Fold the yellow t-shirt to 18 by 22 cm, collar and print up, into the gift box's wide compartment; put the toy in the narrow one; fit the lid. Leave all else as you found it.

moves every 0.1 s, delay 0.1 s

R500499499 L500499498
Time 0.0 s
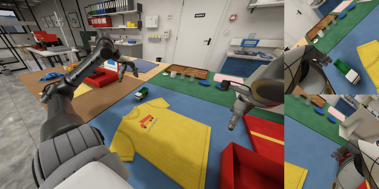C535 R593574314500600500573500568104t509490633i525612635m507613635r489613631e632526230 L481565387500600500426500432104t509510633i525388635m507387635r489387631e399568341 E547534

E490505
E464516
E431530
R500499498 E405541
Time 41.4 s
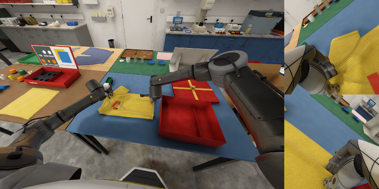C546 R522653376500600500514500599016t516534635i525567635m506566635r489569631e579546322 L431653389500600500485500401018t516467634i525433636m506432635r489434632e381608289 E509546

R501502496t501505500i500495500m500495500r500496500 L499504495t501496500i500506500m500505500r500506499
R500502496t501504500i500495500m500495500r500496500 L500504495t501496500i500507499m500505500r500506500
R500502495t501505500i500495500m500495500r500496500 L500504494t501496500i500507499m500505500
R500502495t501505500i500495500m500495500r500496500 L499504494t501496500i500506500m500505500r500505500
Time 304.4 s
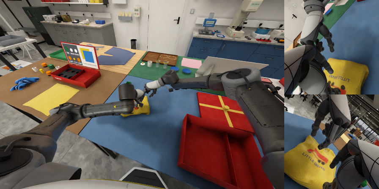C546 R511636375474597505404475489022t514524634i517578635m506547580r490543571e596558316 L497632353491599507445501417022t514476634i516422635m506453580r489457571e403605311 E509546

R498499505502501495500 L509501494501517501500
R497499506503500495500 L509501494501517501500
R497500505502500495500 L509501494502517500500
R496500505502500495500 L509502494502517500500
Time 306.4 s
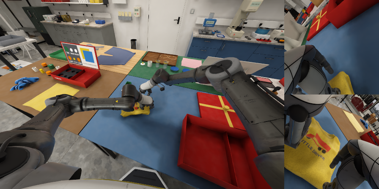C546 R507643381498599515401500489022t514524634i517578635m506547580r490543571e580552321 L510643349498598520401500489022t514476634i516422635m506453580r489457571e401595317 E509546

R499507498 L500507500
R499508498 L500508500
R500509499 L500509500
R500509499 L500509500
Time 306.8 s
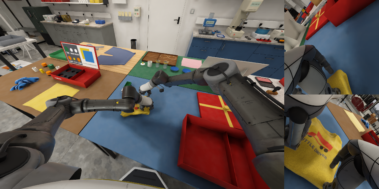C546 R506647381498599514401500489022t514524634i517578635m506547580r490543571e579556321 L510647350498598519401500489022t514476634i516422635m506453580r489457571e401597315 E509546

R500507498 L500508499
R500505498 L500506499
hold
L501500499
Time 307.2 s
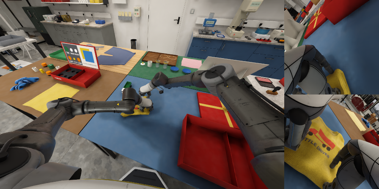C546 R506650381498599514401500489022t514524634i517577635m506547580r490543571e579558321 L510650350498598519401500489022t514476634i516422635m506453580r489457571e402599315 E509546

R501500499
R501500499
Ri499500500
hold
L500501500
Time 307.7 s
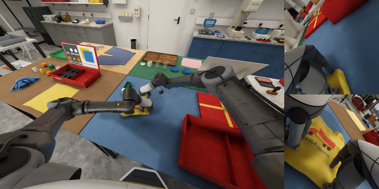C546 R506650381498599515401500489022t514524634i516577635m506547580r490543571e579558321 L510650350498598519401500489022t514476634i516422635m506453580r489457571e402599315 E509546

R500500499 L500502500
R500501499 L501503499
L501503499t500499499
R501500499 L500503500
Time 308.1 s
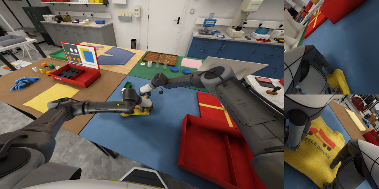C546 R506651382498599515401500489022t514524634i516577635m506547580r490543571e578559322 L510651350498598520401500489023t514477634i516422635m506453580r489457571e402599315 E509546

hold
R501501499 Lt500499500
hold
L501503499t500499501
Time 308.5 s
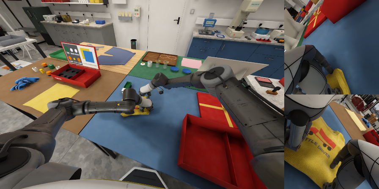C546 R506651382498599515401500489022t514524634i516577635m506547580r490543571e578559322 L510651350498598520401500489022t514476633i516422635m506453580r489457571e402599315 E509546

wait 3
Ri500501500 Lt500498500
hold
R500500499t500501500i500499500 Lt500497500i500501500
R499501499t500504500i500496500 L499503499t501495500i500505500
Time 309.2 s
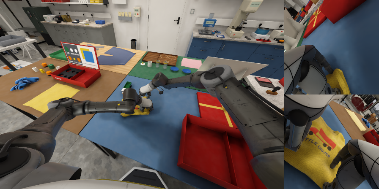C546 R506651382498599515401500489022t514524634i516577635m506547580r490543571e578559322 L510651350497598520401500488022t514476634i516422635m506453580r489457571e402599315 E509546

R498501499i500496500 L498502499
R498500499t501504500i500496500 Lt501495500i500505500
R498501499i500496500 L499503499t501495500i500505500
R497501499t500503500i500496500 L498503499t501495500i500506500
